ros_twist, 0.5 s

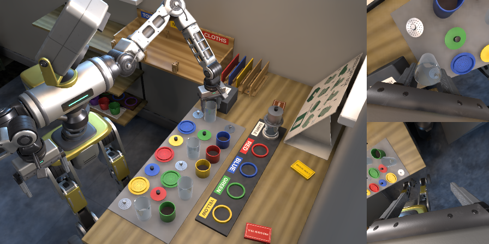R 287 -227 348, 0 0 -100, 0 -100 0, 110. L 234 526 84, 0 0 -100, -41 -91 0, 59. Base. Camera 994 -350 1209, -50 47 -73, 69 72 -2

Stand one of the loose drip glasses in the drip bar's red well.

right_twist: {linear: {x: 0.000, y: 0.000, z: 0.000}, angular: {x: 0.00, y: 0.00, z: 0.00}}
right_gripper: {position: 0.110}
left_twist: {linear: {x: 0.163, y: 0.003, z: 0.074}, angular: {x: 0.00, y: 0.00, z: 0.00}}
left_gripper: {position: 0.053}
cmd_vel: {linear: {x: 0.000, y: 0.000}, angular: {z: 0.000}}
